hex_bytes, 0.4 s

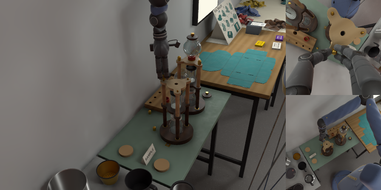R 55 645 1113, 6 100 -7, -11 -6 -99, 5, tips 0 -16 176, 15 11 178, -15 13 177. Base. Camera 946, -4 56 83, 100 7 0

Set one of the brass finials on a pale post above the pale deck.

7F07F9867800800800FFF800800800800800800800800800800800800
